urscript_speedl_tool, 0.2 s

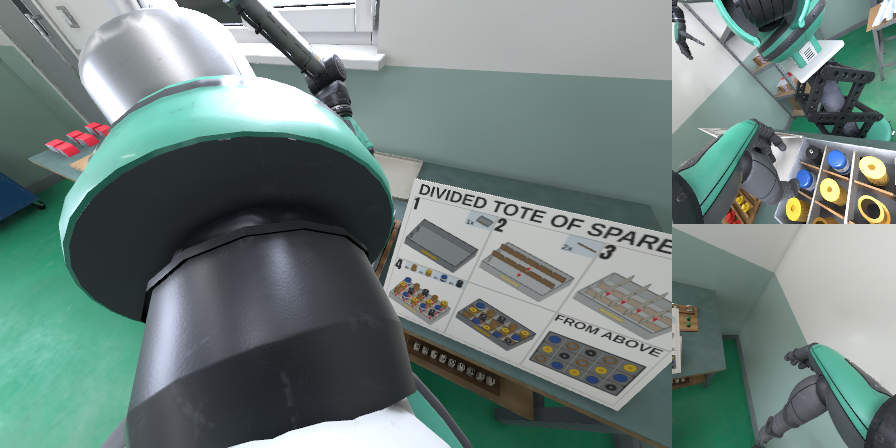R 463 5 -245, 1 100 0, 94 0 33, 96, tips 15 -12 123, 21 106 124, 4 106 125, -13 107 122, -28 104 102. L -2 323 371, 5 99 -16, -33 16 93, 29, tips 15 -16 124, 15 -77 125, 6 -43 74, -10 -40 66, -21 -39 59. Base. Head 71 48. Camera 532, -6 76 64, 100 8 0

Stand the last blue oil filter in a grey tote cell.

halt
